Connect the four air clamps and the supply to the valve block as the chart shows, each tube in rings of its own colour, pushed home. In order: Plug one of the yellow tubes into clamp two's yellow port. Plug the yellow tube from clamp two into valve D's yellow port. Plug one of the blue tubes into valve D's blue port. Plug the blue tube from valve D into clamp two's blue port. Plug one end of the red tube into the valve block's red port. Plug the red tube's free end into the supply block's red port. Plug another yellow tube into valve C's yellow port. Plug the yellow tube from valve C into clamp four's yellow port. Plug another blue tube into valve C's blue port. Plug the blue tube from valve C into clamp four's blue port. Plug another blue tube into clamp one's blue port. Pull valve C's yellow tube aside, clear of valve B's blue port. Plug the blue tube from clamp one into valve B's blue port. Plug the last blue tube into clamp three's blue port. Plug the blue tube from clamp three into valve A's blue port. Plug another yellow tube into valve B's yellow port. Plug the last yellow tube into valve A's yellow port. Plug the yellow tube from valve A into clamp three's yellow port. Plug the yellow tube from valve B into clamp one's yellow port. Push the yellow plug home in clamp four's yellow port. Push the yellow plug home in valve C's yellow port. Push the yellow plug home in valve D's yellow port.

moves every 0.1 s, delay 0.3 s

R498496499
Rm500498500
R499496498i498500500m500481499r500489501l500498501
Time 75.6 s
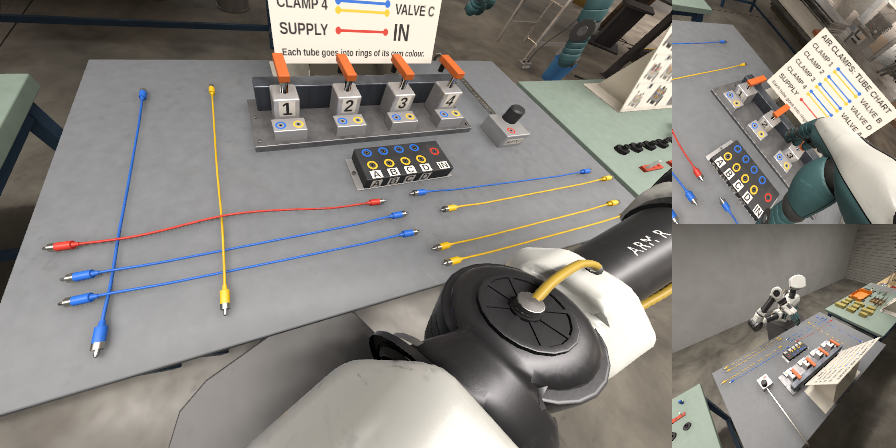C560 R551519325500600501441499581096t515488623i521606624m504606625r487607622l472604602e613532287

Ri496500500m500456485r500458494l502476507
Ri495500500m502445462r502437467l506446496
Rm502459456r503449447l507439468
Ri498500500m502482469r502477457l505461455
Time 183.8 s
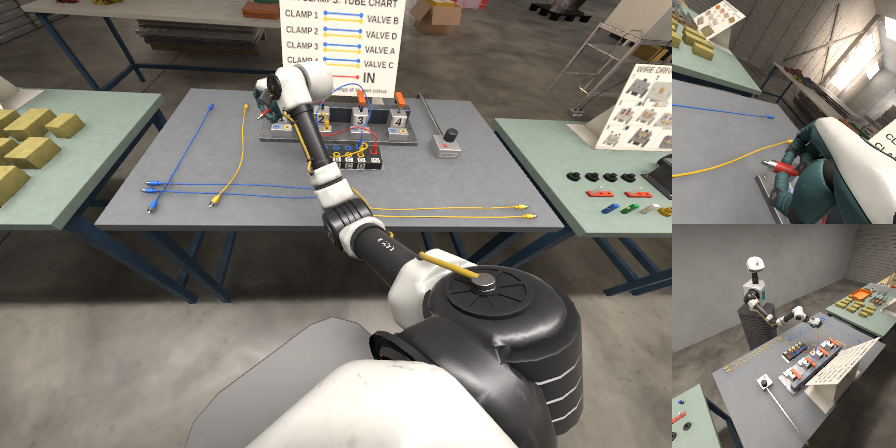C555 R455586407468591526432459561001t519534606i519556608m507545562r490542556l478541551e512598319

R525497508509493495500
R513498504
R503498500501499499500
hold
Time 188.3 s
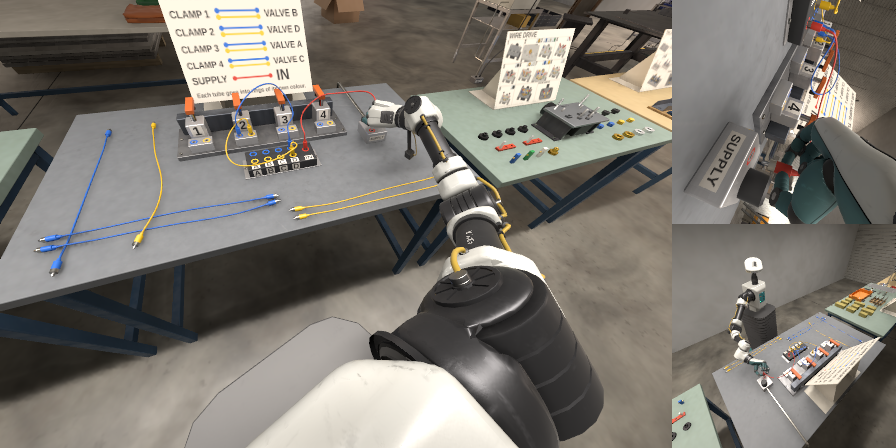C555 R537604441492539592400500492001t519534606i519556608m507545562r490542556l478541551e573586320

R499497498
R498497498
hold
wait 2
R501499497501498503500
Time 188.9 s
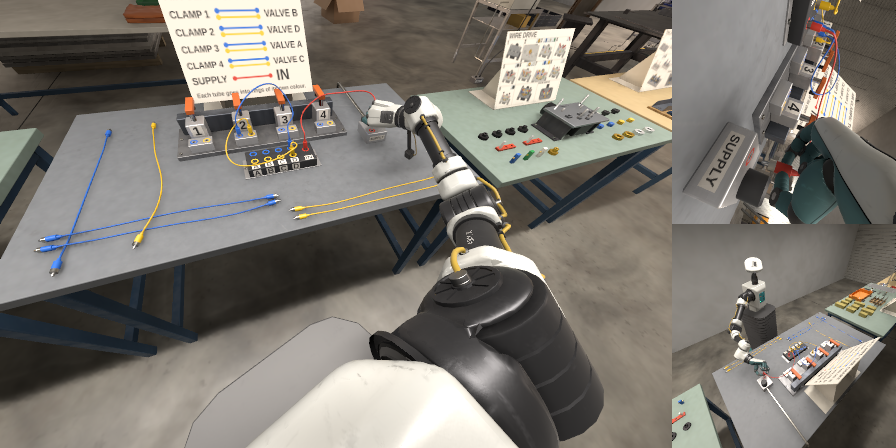C555 R536604441492539592400500492001t519534606i519556608m507545562r490542556l478541551e573586320

R502500497502497506500
R502502497502497506500
R501502498501497505500
R500503498501498503500
R500505498
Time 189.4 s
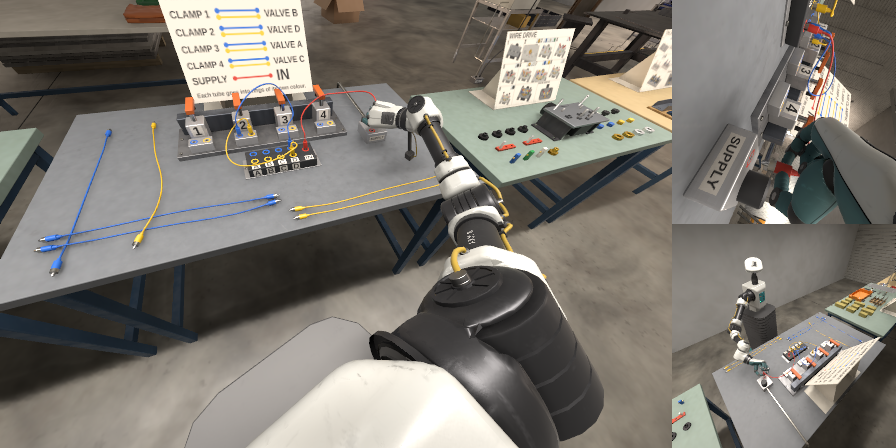C555 R537604441489538592401496489001t519534606i519556608m507545562r490542556l478541551e574585320

R500507497
R500506497
R500506498
R500508498
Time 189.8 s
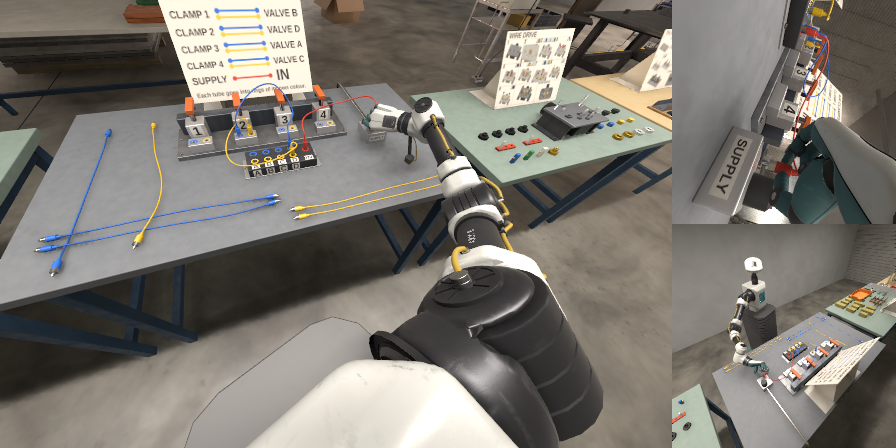C555 R537607441484536592401492486001t519534606i519556608m507545562r490542556l478541551e573585321

R500510498
R500511498
R500510499
R500507499
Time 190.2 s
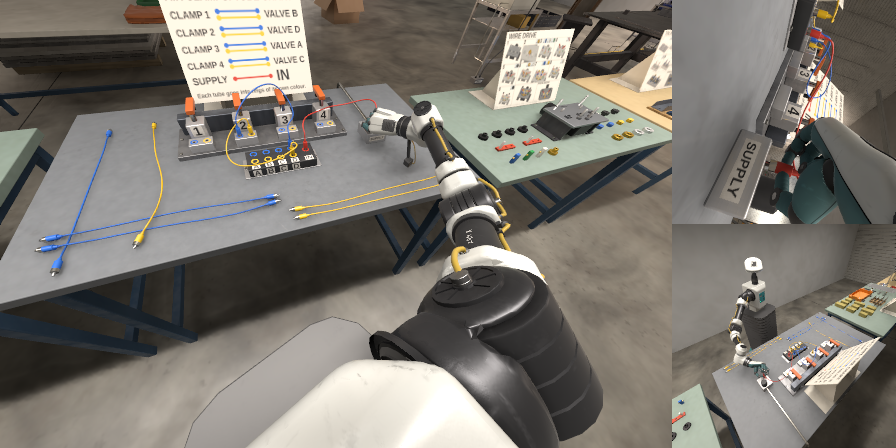C555 R537609441484535592401492486001t518535606i519556608m507545562r490542556l478541551e573586321

Rt503519490i505480486r500501499l500501500
hold
R500505498
R500502498
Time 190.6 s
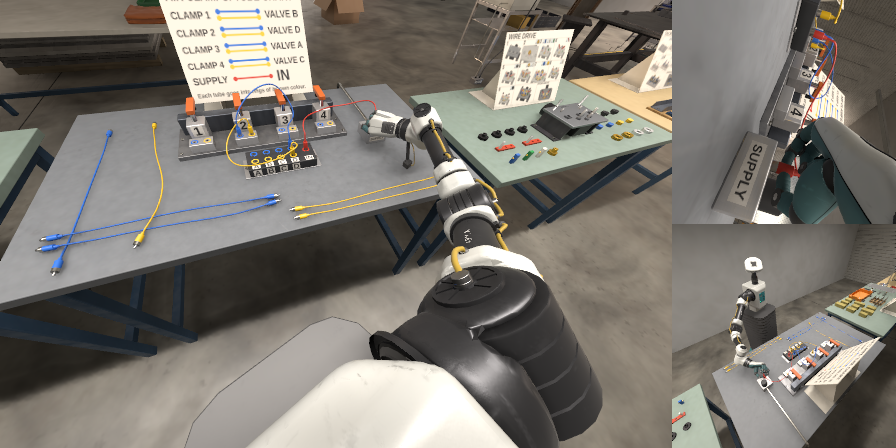C555 R537611441484535592401492486001t517535605i519556608m507545562r490542556l478541551e572586322

R500498498
R500497498
R500496498
R500495498
hold
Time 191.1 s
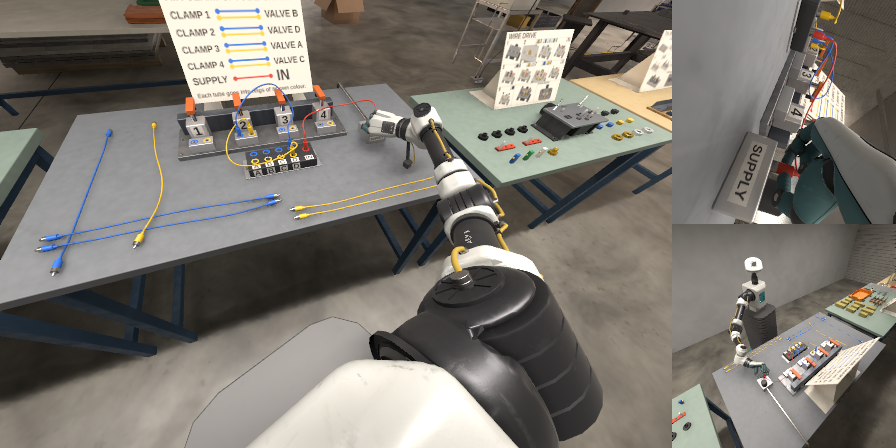C555 R537610441484536592401492486001t516535606i519556608m507545562r490543556l478542551e572586321

R500496498
hold
Rt502515492i503485490
Rt501505498i501494497
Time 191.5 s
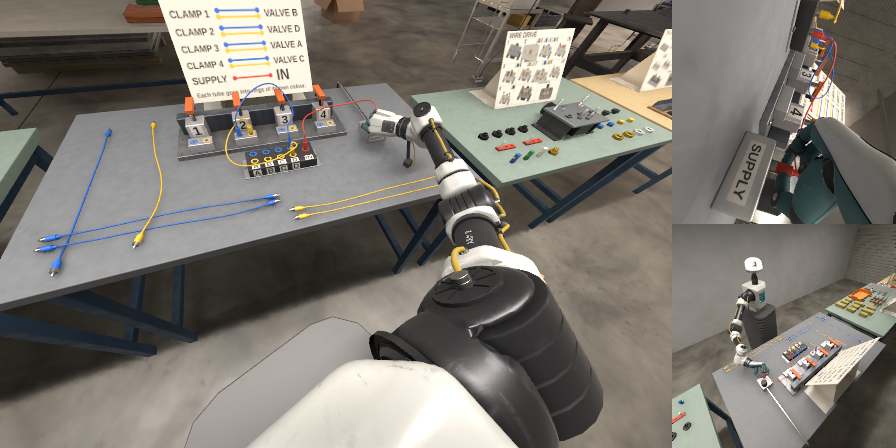C555 R537610441484536592401492487001t517535606i519556608m507545562r490543556l478542551e573586321

Rt500499500i500501500
Rt499496501i499503500
Rt499495501i499504500
Rt499492499i499510499m500499505r500498504l501498504
Rt500495500m500498507l500499503
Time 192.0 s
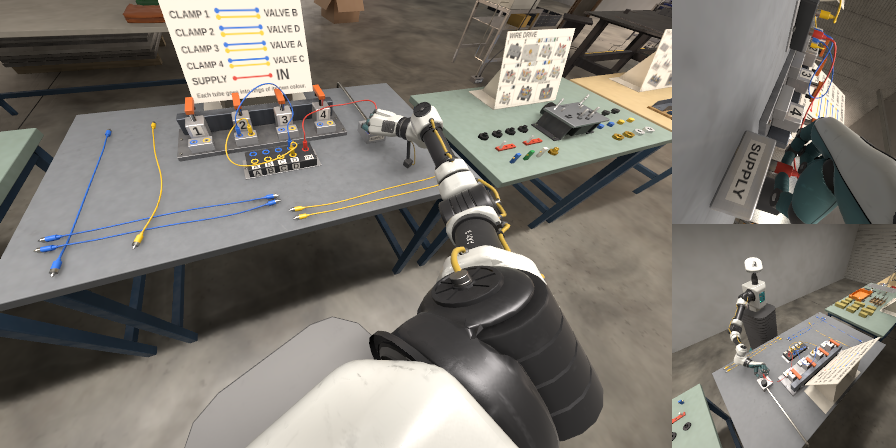C555 R537610441484536592401492487003t518534606i518557608m507545562r490543556l478542551e573586321

Rt500499499i499505499m500499508r500498507l501498506
R500498497t500501500m499500506l500499503
R500496494i500499500m499500505r500500504l500500503
R501494490r500500502l500500502
